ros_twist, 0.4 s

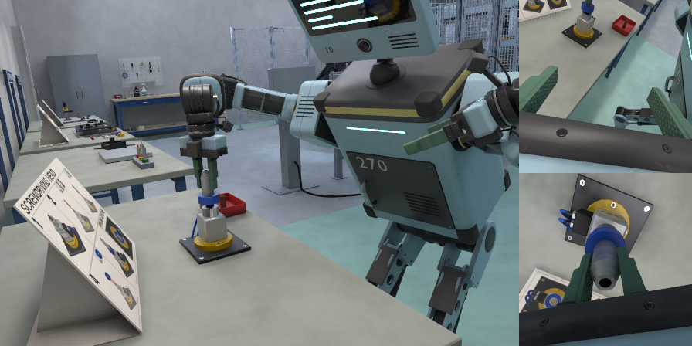R 513 -250 171, 0 -1 -100, -38 92 0, 29. L 329 224 296, 15 -89 -42, -97 -21 9, 110. Base. Camera 1000 614 432, -59 -77 -24, -78 62 -7

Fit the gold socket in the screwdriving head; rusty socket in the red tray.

right_twist: {linear: {x: 0.000, y: 0.001, z: -0.055}, angular: {x: 0.00, y: 0.00, z: 0.00}}
right_gripper: {position: 0.000}
left_twist: {linear: {x: 0.000, y: 0.000, z: 0.000}, angular: {x: 0.00, y: 0.00, z: 0.00}}
left_gripper: {position: 0.110}
cmd_vel: {linear: {x: 0.000, y: 0.000}, angular: {z: 0.000}}
